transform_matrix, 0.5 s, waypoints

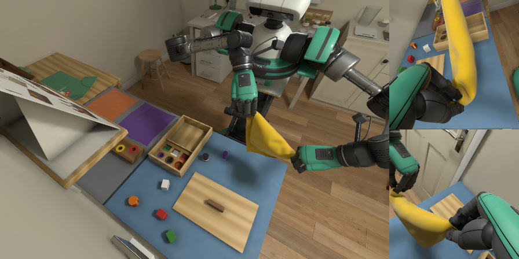R 467 85 1112, -11 21 -97, 90 44 -1, 0, tips 14 43 125, 22 53 126, 3 52 125, -13 47 122, -28 48 110. L 477 290 989, -24 -10 -97, -35 94 -1, 0, tips 16 -38 125, 22 -51 126, 3 -47 126, -12 -47 122, -27 -49 109. Base. Camera 919 162 1534, -53 -36 -77, -53 85 -3
right matrix: -0.424 0.899 -0.110 0.467 0.873 0.438 0.214 0.085 0.241 -0.006 -0.971 1.112; gripper: 0.000; thumb: 0.014 0.043 0.125; index: 0.022 0.053 0.126; middle: 0.003 0.052 0.125; ring: -0.013 0.047 0.122; little: -0.028 0.048 0.110
left matrix: -0.905 -0.354 -0.235 0.477 -0.341 0.935 -0.096 0.290 0.254 -0.007 -0.967 0.989; gripper: 0.000; thumb: 0.016 -0.038 0.125; index: 0.022 -0.051 0.126; middle: 0.003 -0.047 0.126; ring: -0.012 -0.047 0.122; little: -0.027 -0.049 0.109
base: 0.000 0.000 0.000

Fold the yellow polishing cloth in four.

right thumb: 0.016 0.053 0.121; index: 0.020 0.045 0.124; middle: 0.004 0.049 0.124
left gripper: 0.029; thumb: 0.015 -0.024 0.124; index: 0.021 -0.069 0.126; middle: 0.004 -0.068 0.125; ring: -0.012 -0.067 0.122; little: -0.028 -0.068 0.110
